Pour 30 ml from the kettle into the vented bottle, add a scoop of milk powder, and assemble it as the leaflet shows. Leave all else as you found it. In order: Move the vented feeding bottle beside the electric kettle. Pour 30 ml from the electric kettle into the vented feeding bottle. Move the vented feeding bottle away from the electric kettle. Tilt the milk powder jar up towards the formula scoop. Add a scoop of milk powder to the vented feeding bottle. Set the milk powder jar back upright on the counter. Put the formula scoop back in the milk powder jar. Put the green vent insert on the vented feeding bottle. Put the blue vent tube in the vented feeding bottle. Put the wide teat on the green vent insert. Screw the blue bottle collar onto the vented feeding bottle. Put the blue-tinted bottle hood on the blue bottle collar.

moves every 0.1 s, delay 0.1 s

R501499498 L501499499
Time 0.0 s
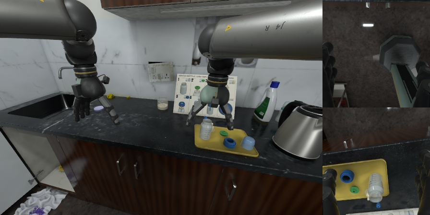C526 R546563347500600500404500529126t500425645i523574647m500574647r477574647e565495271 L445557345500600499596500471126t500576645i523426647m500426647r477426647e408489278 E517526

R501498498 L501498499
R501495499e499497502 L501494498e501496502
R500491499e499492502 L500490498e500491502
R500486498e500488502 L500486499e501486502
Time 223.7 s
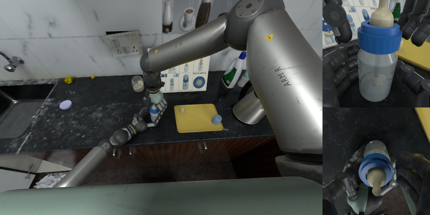C554 R492640352500600500592500462067t500457645i523541646m500541646r477541646e548526321 L490656350572509569569499428051t500536645i523468646m500467646r477467646e404630236 E498554

R501500501500454500500t500502500i500498500m500498500r500498500e499502500
R500499501500472500500t500505500i500495500m500495500r500495500
R501499500500491500500m500495500
R501499499t500505500i500495500m500495500r500495500
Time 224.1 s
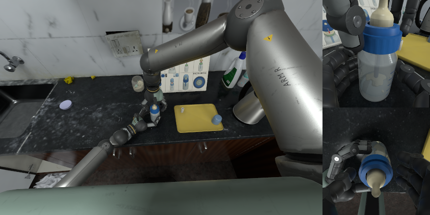C554 R492640353500600500598500522064t500458645i523540646m500539646r477539646e547526321 L490655350572509569569499428051t500536645i523468646m500467646r477467646e404630235 E498554

Rt500505500i500495500m500495500r500495500
Rt500505500i500495500m500495500r500495500
Rt500505500i500495500m500495500r500495500
Rt500505500i500495500m500499500r500495500
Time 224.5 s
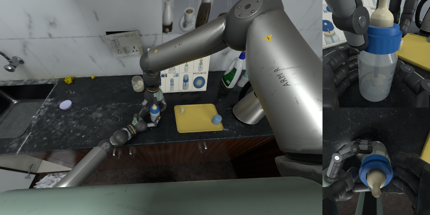C554 R492640353500600500597500523053t500463645i523534647m500534647r477534646e547526321 L490655350572509569569499428051t500536645i523468646m500467646r477467646e404630236 E498554

Rt500499500i500495500r500495500
Rt500499500i500495500r500495500
Ri500495500r500495500
Ri500495500r500495500
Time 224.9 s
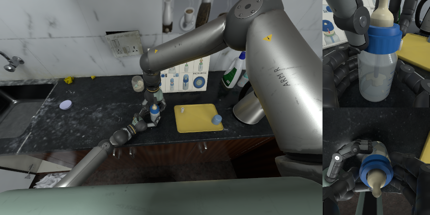C554 R492640353500600500597500523053t500464645i523528647m500534647r477528647e547526321 L490655350572509569569499428051t500536645i523468646m500467646r477467646e404630236 E498554

Ri500495500r500501500
Ri500495500r500501500
Ri500495500
Ri500495500
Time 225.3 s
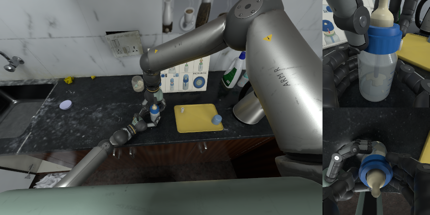C554 R492640353500600500597500523053t500463645i523523647m500534647r477528647e547526321 L490655350572509569569499428051t500536645i523468646m500467646r477467646e404630236 E498554

Rt500501500i500499500r500499500
Rt500511498i500496498m500494499r500494499
Rt500522494i500491496m500489498r500489497
Rt500528491i500487495m500486497r500486496
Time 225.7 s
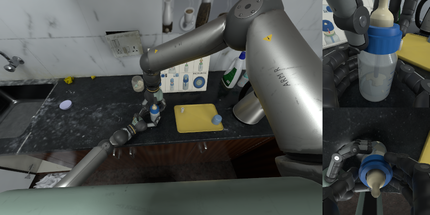C554 R492640353500600500597500523051t500464645i523521647m500533647r477527647e547526321 L490655350572509569569499428051t500536645i523468646m500467646r477467646e404630235 E498554

Rm500486497r500486496
Rt500527492i500487496m500484497r500485496
Rt500526492r500484496
hold
